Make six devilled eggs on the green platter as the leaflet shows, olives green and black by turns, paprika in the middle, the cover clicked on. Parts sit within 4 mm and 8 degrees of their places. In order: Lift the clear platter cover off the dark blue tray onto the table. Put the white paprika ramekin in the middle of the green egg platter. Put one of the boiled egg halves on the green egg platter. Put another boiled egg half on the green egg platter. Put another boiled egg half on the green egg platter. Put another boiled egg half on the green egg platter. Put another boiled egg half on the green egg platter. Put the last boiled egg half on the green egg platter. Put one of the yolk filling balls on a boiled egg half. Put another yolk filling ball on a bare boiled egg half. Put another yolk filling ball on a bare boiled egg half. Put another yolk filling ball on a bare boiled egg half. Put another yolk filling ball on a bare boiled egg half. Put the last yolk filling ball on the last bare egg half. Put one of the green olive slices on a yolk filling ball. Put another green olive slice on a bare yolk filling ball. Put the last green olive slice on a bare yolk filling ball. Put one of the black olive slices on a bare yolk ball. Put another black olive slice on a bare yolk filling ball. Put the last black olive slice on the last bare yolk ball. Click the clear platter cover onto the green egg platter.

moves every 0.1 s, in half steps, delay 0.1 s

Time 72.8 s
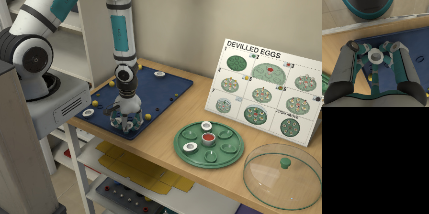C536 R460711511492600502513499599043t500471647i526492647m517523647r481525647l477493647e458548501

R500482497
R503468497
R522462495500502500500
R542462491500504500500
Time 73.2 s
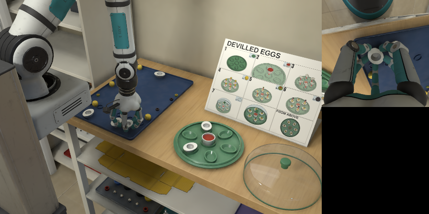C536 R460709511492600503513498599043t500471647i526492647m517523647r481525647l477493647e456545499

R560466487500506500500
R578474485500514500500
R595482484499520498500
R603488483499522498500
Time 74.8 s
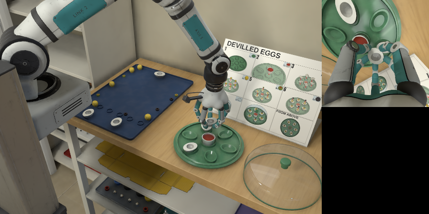C536 R541699497497600504566499575043t500471647i526492647m517523647r481525647l477493647e481558475

R545510492
R520504496
hold
hold
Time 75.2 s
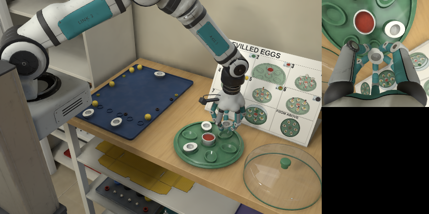C536 R552701495497600503569500573043t500471647i526492647m517523647r482526647l477493647e486565473

R497498500
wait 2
R497498500
R496498501
hold
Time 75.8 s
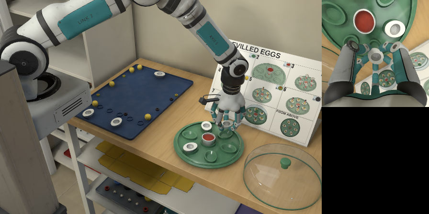C536 R552701495497600503569499573043t500471647i526492647m517523647r482526647l477494646e486565473

hold
R496520498497500497500
R495540497493498495500i495502498r503496499l505501498
R496540498
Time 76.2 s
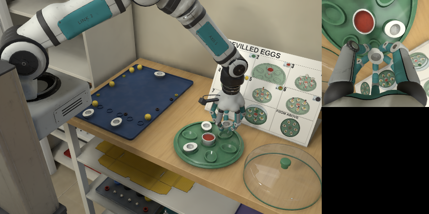C536 R552703496498600503569499573043t500471647i526492647m517523647r482526647l477494646e486566474

R497526500t500503499i496502498m497496498r503497499l504501498
R499512498t500501500i499501500m499499500r501499500l501501500
Rt500499500i500499500m501500500r500501500l499500500
R497498500i501499500
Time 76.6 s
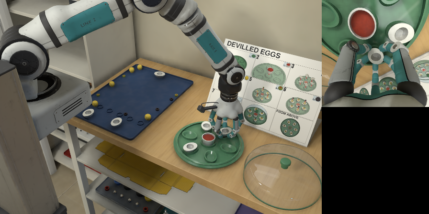C536 R552710495499600500568500573044t500471647i527492647m517524647r481526647l477493647e487571475

R497498500499500498500t500499500m501501500l499500500
Rt500499500i501500500r499501500l499500500
Rt500497500i503499500m502503500r498503500l497499500
Rt500494500i506498500m503504500r496505500l492497500
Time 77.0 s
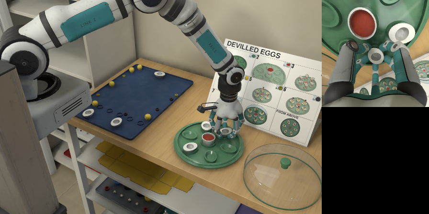C536 R552710495500600500568500573047t500470647i528491647m518525647r481527647l476493647e487571475

Rt500496500l492497500
Rr499502500
Rr500499500
Rm500500499r501498500l498499500
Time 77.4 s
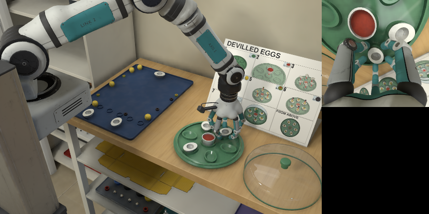C536 R552710495500600500568500573057t500465647i533489647m521528647r478531647l468490647e487571475

Rt500500499r502497499
hold
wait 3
R496476498
R487452500
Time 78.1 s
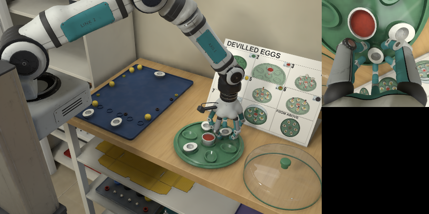C536 R552710495500600500568500573054t500465646i534489647m521528646r479528646l466489647e487571475

R459444507502496499500
R429450514500492500500
R409460518500488500500
R400474520500486500500
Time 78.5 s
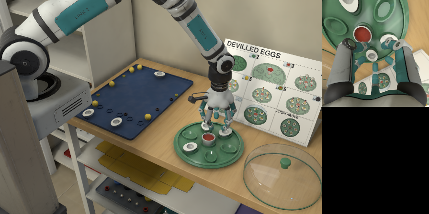C536 R544700497500600500566500575054t500465646i534489647m521528646r479528646l466489647e482559476

R396484521500482500500
R396490521500480503500
R397494520500482503500
R397496520500482500500
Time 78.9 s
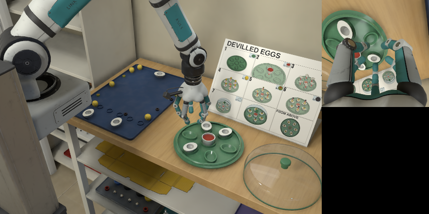C536 R519696503500600500554500584054t500465646i534489647m521528646r479528646l466489647e472547479

R397496520500480500500
R397496520501480502500
R397498520501482502500
R397500520500482503500
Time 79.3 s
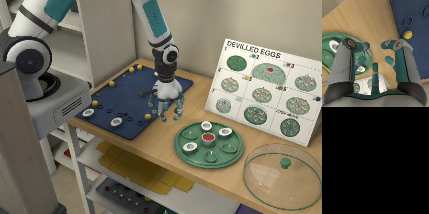C536 R500695507501600500543500590054t500465646i534489647m521528646r480528646l466489647e463540484

R397500520498480501500
R397498520500480500500
R397498520501482502500
R397498520501482502500
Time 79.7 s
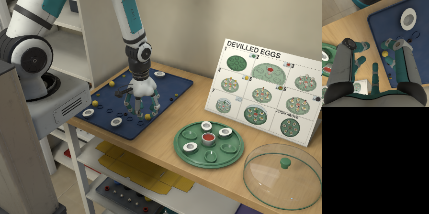C536 R474695513501600500527500596054t500465646i534489647m521528646r480528646l466489647e453536491

R399500518501484502500
R403502517501488502500
R423508514
R445512509
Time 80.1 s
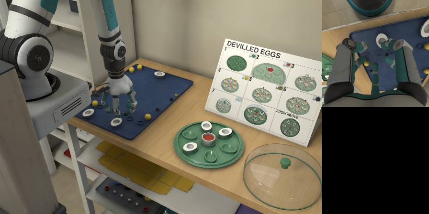C536 R453696517501600500517500599054t500465646i534489647m521528646r480528646l466489647e441534498

R473508504
R492500499500498500500
hold
hold
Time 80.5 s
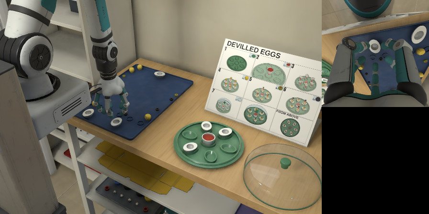C536 R448697518500600500517500599054t500465646i534489647m521528646r480528646l466489647e438535502

hold
hold
hold
R502498496
R503498495
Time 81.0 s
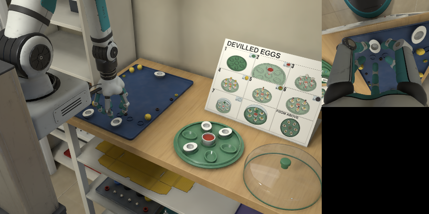C536 R448697518500600500516500599054t500465646i534489647m521528646r480528646l466489647e438535502

hold
hold
hold
R503532500
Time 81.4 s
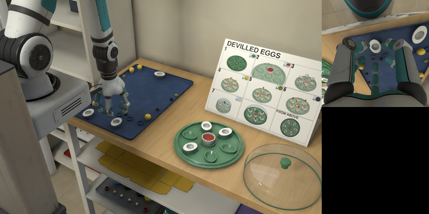C536 R448697518500600500516500599054t500465646i534489647m521528646r480528646l466489647e438535501

R504564502
R503568500
R502552499
R500528497
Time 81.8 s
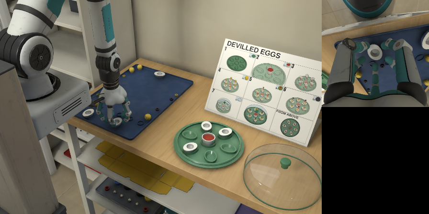C536 R448709519500600500516500599054t500465646i534489647m521528646r480528646l466489647e443544509

hold
hold
R500498497500498500500t500501500i497501500m499499500l502500500
R500498497t500504500i494502499m497496500r502497500l505501499
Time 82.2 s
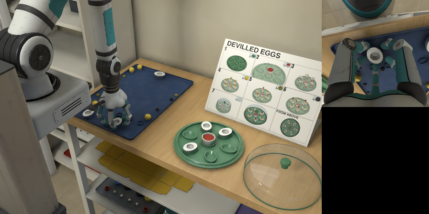C536 R448712519500600500516500599054t500465646i534489647m521528646r480528646l466489647e444547511

Ri494502500l505502500
Rt500504500i495502500m497496500r502497500l505502500
Rt500504500i495501500m497496500r502497500l504502500
Rt500499500i495502500m497496500r500500501l505501500
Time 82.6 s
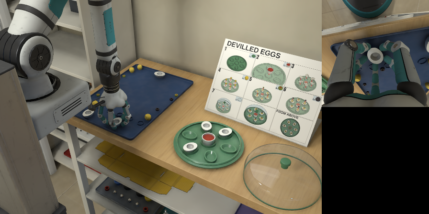C536 R448711519500600500515500599047t500468646i528491647m518525646r481526646l471491647e444547511

Rt500499500i495502500m497496500l505501500
Ri499500500m499500500l505501500
Rt500501500i497501499m499499499r502497499l502501499
Rt500504499i494502497m497496498r504494498l505502498
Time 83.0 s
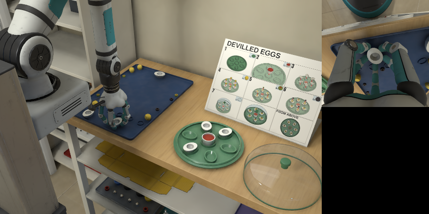C536 R448711519500600500515500599046t500468647i526492648m516522647r481527647l475492647e444547511

hold
Rr504495498
Rl505502498
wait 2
R500480497
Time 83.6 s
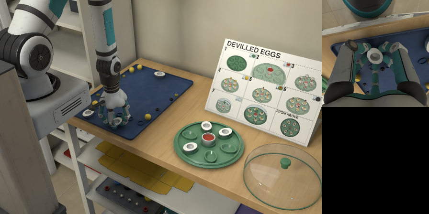C536 R448711519500600500515500599043t500469647i525492647m516522646r481525647l475492647e444547511

R508462494
R533452478500498500500
R564454461500496500500
R583464450500490500500
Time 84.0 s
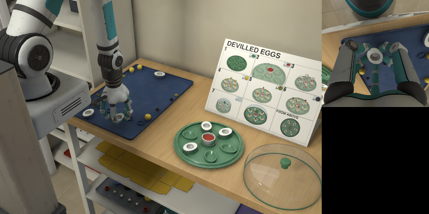C536 R453704516500600500514500599043t500469647i525492647m516522646r481525647l475492647e444541505

R592478445500486500500
R596486444500484500500
R598492443500484500500
R597496441500484500500
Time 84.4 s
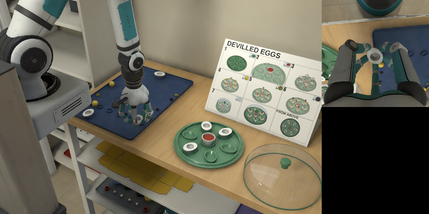C536 R470699506500600500505500600043t500469647i525492647m516522646r481525647l475492647e454537491

R597498441499484498500
R597500441499482498500
R597500441499482498500
R596498444499484498500
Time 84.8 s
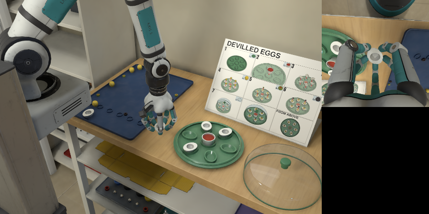C536 R494699491499600500491499600043t500469647i525492647m516522646r481525647l475492647e465539479

R595498443499484498500
R595500443499484498500
R595500443499484498500
R594500444499486498500
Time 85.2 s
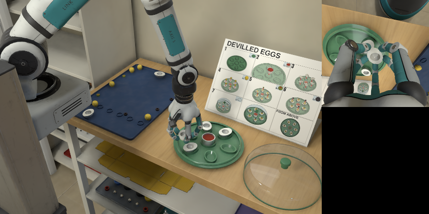C536 R515699479499600500479500598043t500469647i525492647m516522646r481525647l475492647e473543469

R591502446500488500500
R573506456502492499500
R550510469
R524506483
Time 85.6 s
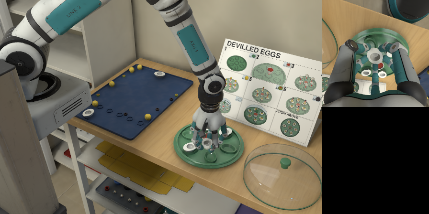C536 R533700468499600501471499596043t500469647i525492647m516522646r481525647l475492647e480550461

R506500495499500498500
hold
hold
Ri495501499m496497499
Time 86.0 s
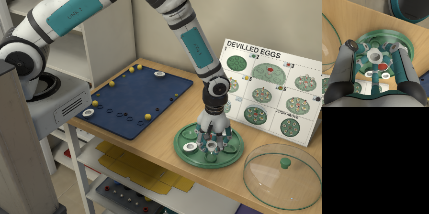C536 R535701467500600500471500596043t500469647i525492647m516522646r481525647l475492647e481552460

hold
R494496499
hold
R496498501
